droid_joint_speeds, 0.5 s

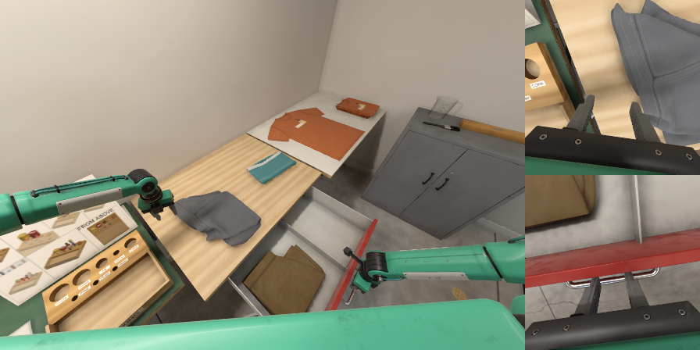R joints 55 67 -121 109 -138 41 22, 305 -404 103, 0 0 -100, 71 -70 0, 37. L joints 79 59 -106 97 80 -65 -119, 558 374 294, 1 0 -100, 34 -94 1, 54. Torso joints 797. Base. Camera 136 -5 939, 70 -4 -71, -6 -100 0

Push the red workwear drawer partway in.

[0.02, -0.09, 0.04, -0.02, 0.05, 0.06, 0.01, 0.67, 0.00, 0.00, 0.00, 0.00, 0.00, 0.00, 0.00, 0.51, 0.000, 0.000, 0.000, -0.002]
